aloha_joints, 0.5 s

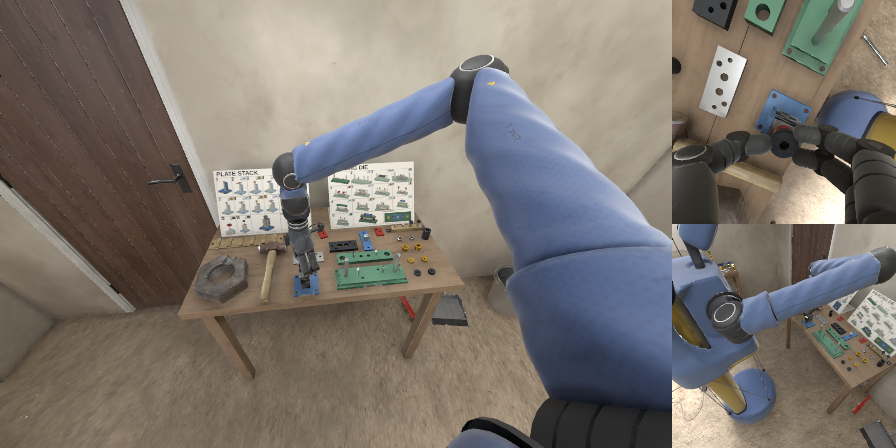R joints 109 23 -117 113 -66 10 -17, 667 -41 905, -3 0 -100, -97 -26 2, 23, tips 0 -25 158, 15 20 160, -15 20 160. Torso joints 672. Base. Head -14 38. Camera 141 -25 1500, 76 -19 -62, -24 -97 0
[1.898, 0.402, -2.037, 1.976, -1.151, 0.171, -0.296, 0.15, 0.000, -0.025, 0.158, 0.015, 0.020, 0.160, -0.015, 0.020, 0.160, 0.672, 0.000, 0.000, 0.000, -0.243, 0.663]

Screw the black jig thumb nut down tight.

[1.840, 0.442, -1.954, 1.978, -1.211, 0.139, 0.661, 0.05, 0.000, -0.017, 0.155, 0.015, 0.013, 0.157, -0.015, 0.014, 0.157, 0.671, 0.000, 0.000, 0.000, -0.243, 0.664]
